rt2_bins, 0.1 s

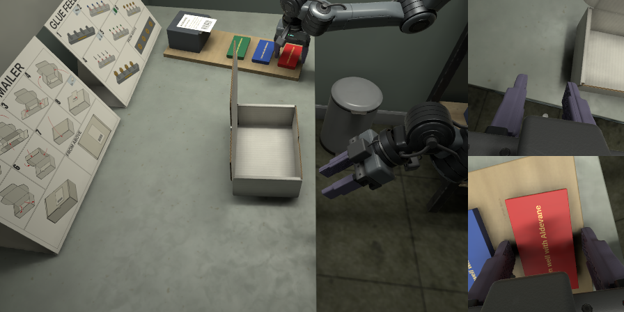R 472 -398 29, -6 -14 -99, -93 36 0, 78. L 487 200 168, 64 -4 -76, -7 -100 -1, 42. Base. Camera 689 629 791, -2 -63 -78, -100 3 0

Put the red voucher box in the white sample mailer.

0 128 128 128 128 128 128 107 128 128 128 128 128 128 141 128 128 128
